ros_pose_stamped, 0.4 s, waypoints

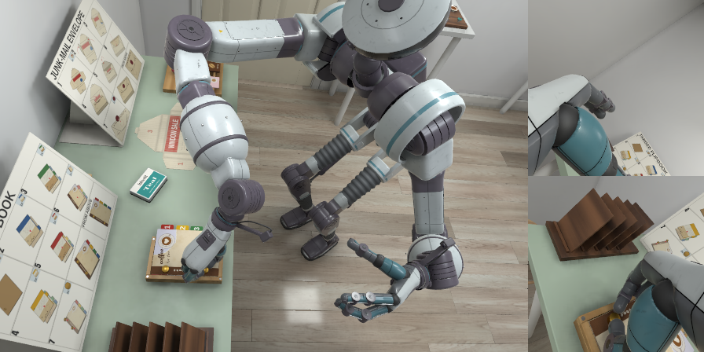R 754 198 833, 1 -1 -100, 99 16 0, 4, tips 24 38 133, 28 69 136, 8 54 89. L 515 418 1033, 65 -76 8, -75 -65 -13, 119, tips 21 13 152, 30 -130 154, 6 -130 154. Base. Camera 928 509 1773, -41 -42 -81, -84 52 15
right_pose: {position: {x: 0.7542, y: 0.1978, z: 0.8328}, orientation: {x: 0.647, y: 0.762, z: -0.001, w: 0.005}}
right_gripper: {position: 0.0037}
right_thumb: {thumb_x: 0.0242, thumb_y: 0.0377, thumb_z: 0.1332}
right_index: {index_x: 0.0275, index_y: 0.0693, index_z: 0.1358}
right_middle: {middle_x: 0.0084, middle_y: 0.0544, middle_z: 0.0892}
left_pose: {position: {x: 0.5153, y: 0.4183, z: 1.0329}, orientation: {x: 0.596, y: -0.326, z: 0.686, w: 0.262}}
left_gripper: {position: 0.1190}
left_thumb: {thumb_x: 0.0214, thumb_y: 0.0135, thumb_z: 0.1519}
left_index: {index_x: 0.0299, index_y: -0.1296, index_z: 0.1536}
left_middle: {middle_x: 0.0058, middle_y: -0.1301, middle_z: 0.1545}
base: {forward: 0.0000, left: 0.0000, turn_left: 0.000}

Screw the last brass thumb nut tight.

right_pose: {position: {x: 0.7529, y: 0.1977, z: 0.8318}, orientation: {x: 0.730, y: 0.683, z: 0.000, w: 0.003}}
right_gripper: {position: 0.0004}
right_thumb: {thumb_x: 0.0252, thumb_y: 0.0444, thumb_z: 0.1307}
right_index: {index_x: 0.0286, index_y: 0.0628, index_z: 0.1328}
right_middle: {middle_x: 0.0084, middle_y: 0.0544, middle_z: 0.0864}
left_pose: {position: {x: 0.5154, y: 0.4184, z: 1.0328}, orientation: {x: 0.596, y: -0.326, z: 0.686, w: 0.262}}
